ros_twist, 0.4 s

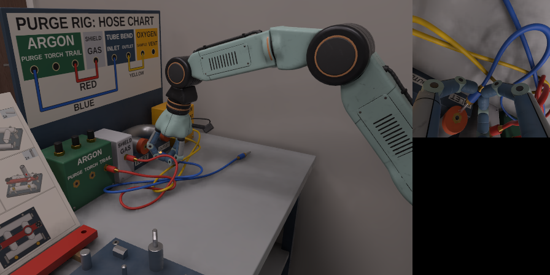R 611 -25 41, 23 2 -97, -11 99 0, 6, tips 0 -15 132, 3 6 132, -7 9 132. Base. Camera 142 628 419, 44 -82 -36, -88 -48 2

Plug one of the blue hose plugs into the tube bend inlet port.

twist: {linear: {x: 0.009, y: 0.000, z: -0.001}, angular: {x: 0.00, y: 0.00, z: 0.01}}
gripper: {position: 0.004}
thumb: {thumb_x: 0.000, thumb_y: -0.010, thumb_z: 0.014}
index: {index_x: 0.013, index_y: 0.010, index_z: 0.025}
middle: {middle_x: -0.015, middle_y: 0.008, middle_z: 0.025}
cmd_vel: {linear: {x: 0.000, y: 0.000}, angular: {z: 0.000}}
